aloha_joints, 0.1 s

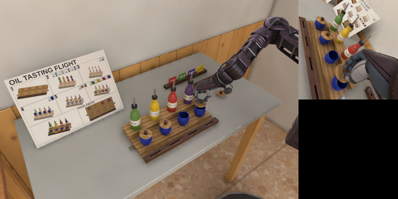R joints 101 30 -111 123 52 -64 84, 458 2 130, 0 -1 -100, 93 37 0, 7, tips 12 30 104, 20 49 105, 5 50 105, -9 36 47, -18 35 43. Torso joints 672. Base. Camera 140 679 766, 51 -55 -66, -73 -68 0
[1.767, 0.521, -1.929, 2.140, 0.902, -1.111, 1.466, 0.09, 0.012, 0.030, 0.104, 0.020, 0.049, 0.105, 0.005, 0.050, 0.105, -0.009, 0.036, 0.047, -0.018, 0.035, 0.043, 0.672, 0.000, 0.000, 0.000]

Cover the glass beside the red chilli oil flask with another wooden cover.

[1.725, 0.357, -1.911, 1.970, 0.917, -1.112, 1.485, 0.00, 0.013, 0.043, 0.099, 0.018, 0.042, 0.103, 0.005, 0.043, 0.102, -0.009, 0.036, 0.047, -0.018, 0.035, 0.043, 0.671, 0.000, 0.000, 0.000]
